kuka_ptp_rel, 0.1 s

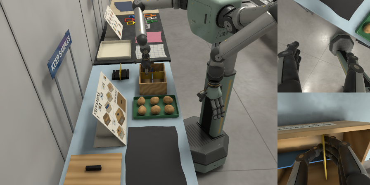R joints 86 39 -126 109 -63 -14 -87, 396 -252 71, -8 -13 -99, -41 -90 15, 0, tips 0 -9 144, 23 6 147, 0 6 146, -23 6 147. L joints -20 120 -10 128 -48 4 -138, 348 439 230, 0 0 -100, 0 -100 0, 126, tips 0 76 145, 23 -74 147, 0 -74 147, -23 -74 147. Torso joints 886. Base. Camera 1027 1154 1052, -29 -74 -60, -91 40 -5

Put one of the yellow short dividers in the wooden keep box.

R: PTP_REL {A1 -0.33, A2 -0.14, A3 -0.07, A4 -0.38, A5 0.27, A6 -0.13, A7 -0.20}
